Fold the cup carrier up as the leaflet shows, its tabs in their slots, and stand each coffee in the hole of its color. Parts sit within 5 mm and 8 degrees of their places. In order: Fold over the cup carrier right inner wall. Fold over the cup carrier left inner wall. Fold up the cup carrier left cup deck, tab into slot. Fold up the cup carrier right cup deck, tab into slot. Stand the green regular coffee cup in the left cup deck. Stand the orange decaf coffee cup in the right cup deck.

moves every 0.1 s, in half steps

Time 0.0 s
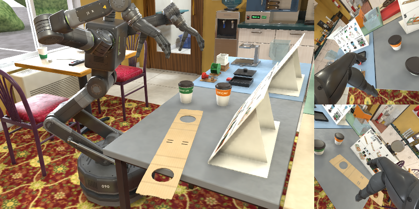C523 R491561512500600500599500487096t515488623i521606624m504606625r487607622l472604602e393534520 L541581622500600500401500513096t515512623i521394624m504394625r487393622l472396602e520546704

R499498502 L499498502
B499499500
B498495501
B496489502
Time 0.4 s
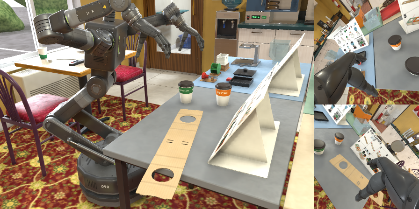C523 R491561512500600500599500487096t515488623i521606624m504606625r487607622l472604602e393534519 L541581621500600500401500513096t515512623i521394624m504394625r487393622l472396602e519546703

B494483503
R496498498 B492478504
B490473505
B488468505
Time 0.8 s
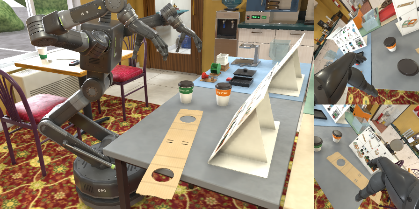C523 R488561503500600500599500489096t515488623i521606624m504606625r487607622l472604602e390534511 L536581613500600500401500512096t515512623i521394624m504394625r487393622l472396602e514546695

B487463506
B485458507
B484454508
B482451509
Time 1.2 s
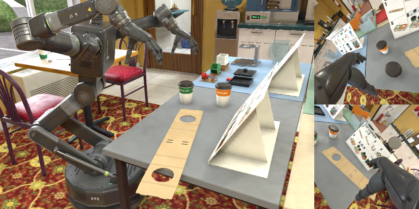C523 R483561489500600500600500490096t515488623i521606624m504606625r487607622l472604602e384534494 L530581600500600500400500510096t515512623i521394624m504394625r487393622l472396602e505546681

B481447509
B480444510
B479441510
B478438511
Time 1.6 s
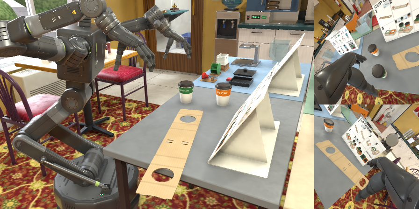C523 R476561469500600500600500493096t515488623i521606624m504606625r487607622l472604602e377534471 L520581581500600500400500507096t515512623i521394624m504394625r487393622l472396602e493546661

B478436511
B477435511
L497498501 B477436511
B476434511
